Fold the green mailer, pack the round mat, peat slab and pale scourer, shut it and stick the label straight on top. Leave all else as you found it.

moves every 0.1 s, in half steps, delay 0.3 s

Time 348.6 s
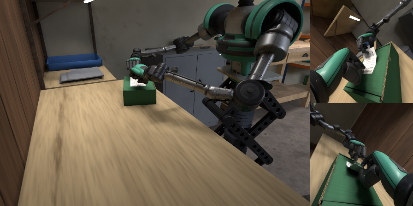C523 R478576506502575433497434425000t517538606i520550608m507545562r490543556l478542551e547549599 L479577489464579550546562436000t521457580i518455623m506456574r490460566l478462560e581565411

hold
hold
L503506500
L501514502
L501516502
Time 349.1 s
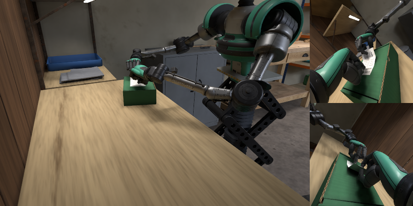C523 R478576506502575434497434425000t517538606i520550608m507545562r490543556l478542551e547549599 L479578491464579550546562436000t521457580i518455623m506456574r490460566l478462560e581566412

L503516500
L503516500
L503520500i499499501
Li499498501
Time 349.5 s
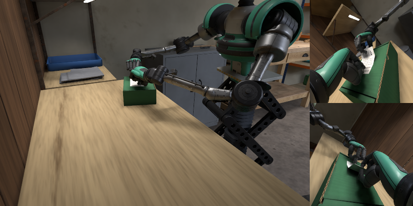C523 R478576506502575434497434425000t517538606i520550608m507545562r490543556l478542551e547549599 L479580491464578551545562436000t521457580i518455623m506456574r490460566l478462560e581566412

R501502502 Li499497501
hold
hold
R502498499493500498500t502505498i501495497 L498520501
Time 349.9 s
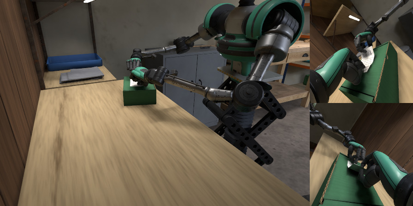C523 R478576506502575434497434425000t517538606i520550608m507545562r490543556l478542551e547549598 L479580491463578551545563437000t521456580i517452624m506456574r490460566l478462560e581567413

R502496496485500497500t499500500i500499500 L498522501
R502494493480500497500t500499500i500501500
R501494492480500497500t500498500i499502500 L500524503
R500494493480500497500t501498500i500502500
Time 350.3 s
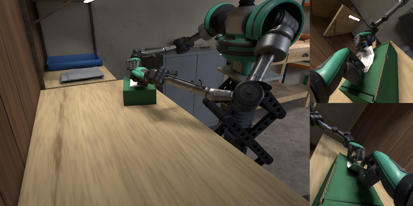C523 R478575506503573432497432427000t517538606i521549608m507545562r490543556l478542551e547549598 L479580491463578551545563437000t521456580i517452625m506456574r490460566l478462560e582567413

R499494496480500497500t501497500i500502500e501528469
R499494496480500497500t501493499i499512500m500499504r500500503l501498502
R501494494480500497500t500488500i497515499m500498507r500499504l500499502 Li500501500
R501494494480500497500t501489499i498511499m500499508r500498507l500499504e502528466
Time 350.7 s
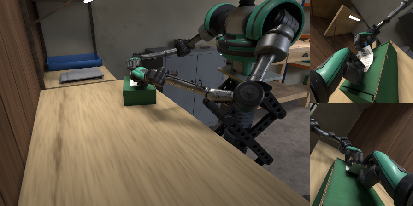C523 R479573504504563423496423436000t517536606i520552608m507545562r490543556l478542551e548553596 L479581491463578551545563437000t521456580i517451625m506456574r490460566l478462560e582567413

R500496497482502496500t501494501i499504500m500500506l500499503
R499498498488502497500t501501501m500500505r500501504l501498504 Li500502499
Rt500504501i500499500r500500502l501498503
Rt500504500r500500502l501499504
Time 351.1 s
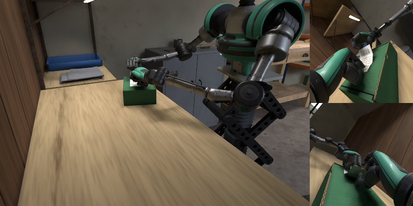C523 R479571502505553415495415447016t517524605i518566607m507543570r490541562l478541554e550559591 L479581491463578551545563437000t521456580i517450625m506456574r490460566l478462560e582567413

Rl500500502 Li499499500
Rr500499501
Rl500500501 Li499499501
Li500505499
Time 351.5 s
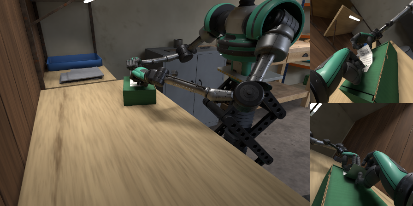C523 R479570502505549413494413451012t518527606i518566608m507543574r490541565l479539559e551561590 L479581491463578551545563437000t521456580i517450625m506456574r490460566l478462560e582567413

R497504502
R495504504 Li501505498
Li501505498
Li501505498
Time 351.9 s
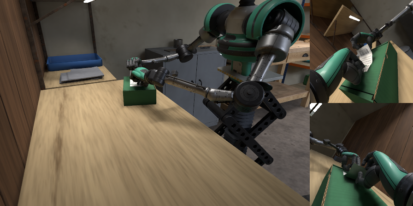C523 R479570502505549413494413451011t518528606i518566608m507543574r490540566l478539560e550561590 L479581491463578551545563437000t521456580i517450625m506456574r490460566l478462560e582567413

R500502500 Li501507498
hold
R500502503 Li501506498
R499498506e492504483 Li501505498
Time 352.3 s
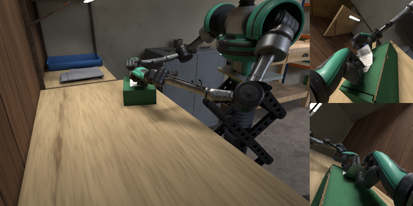C523 R478571502505549413494413451011t518528606i518566608m507543574r490540566l478539560e550561589 L479581491463578551545563437000t521456580i517451625m506456574r490460566l478462560e582567413

R499496508e494506482
R500494507e494508482
R500496507e492504486 Li501506498
R498496507e490500490
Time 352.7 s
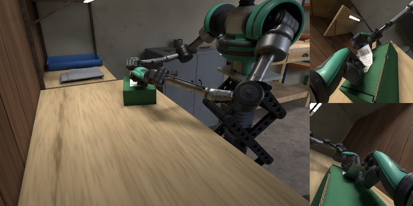C523 R478570503505549413493413451011t518528606i518566608m507543574r490540566l478539560e551561589 L479580491463578551545563437000t521456580i517452625m506456574r490460566l478462560e582567413

R498496507e488498491
hold
hold
hold
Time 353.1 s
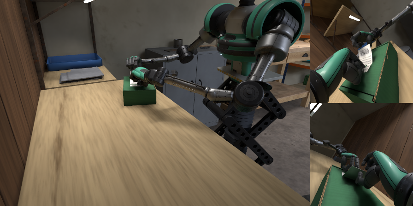C523 R478569504505549413494413450011t518528606i518566608m507543574r490540566l478539560e551562589 L479581491463578551545563437000t521456580i517451625m506456574r490460566l478462560e582567413

R500498503
R500496507
R499494511
R499494511
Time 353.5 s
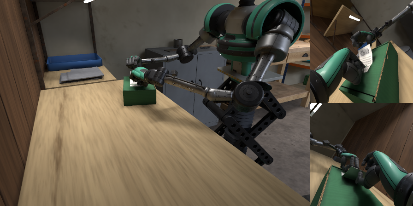C523 R478569504505549413494413450011t518528606i518566608m507543574r490540566l478539560e551562589 L479581491463578551545563437000t521456580i517452625m506456574r490460566l478462560e582567413

R497492510
R499492508
hold
hold
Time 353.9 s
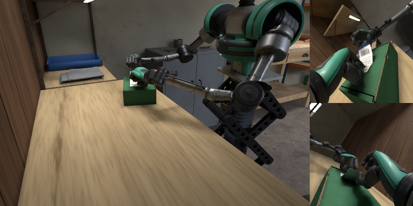C523 R478567506505549413493413450011t518528606i518566608m507543574r490540566l478539560e552561590 L479580491463578551545563437000t521456580i517452625m506456574r490460566l478462560e582567413

hold
hold
hold
R499478528504500499500t499494500i499506500 L501510502
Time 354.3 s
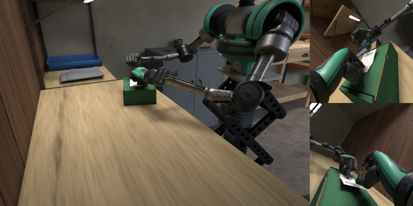C523 R478566507505549413494413450011t518528606i518566608m507543574r490540566l478539560e552561591 L479580491463578551545563437000t521456580i517452625m506456574r490460566l478462560e582567413

R499456558510502497500t498489501i498511500 L500496503e484490499
R506452574519508498500t498488505i498515506 L499484511
R517468568526512498500t498488508i499510507 L499478521
R525478562533512497500i499507506e522442569 L500480533i500501499
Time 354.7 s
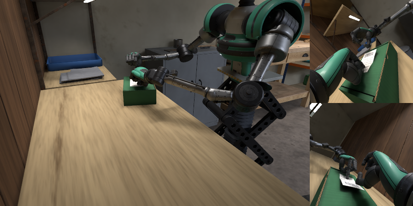C523 R477563510505551414493414449016t517525606i517569608m507543574r490540566l478539560e552560592 L479580491464578551545562436000t521456580i517452624m506456574r490460566l478462560e581567413

R529482561536514495500i499504503 L499490538i500499500
R529486561536514495500t500497502 L502508529
R528488559536514495500i500501501 L503518513
R525488559538514496500 L503524500
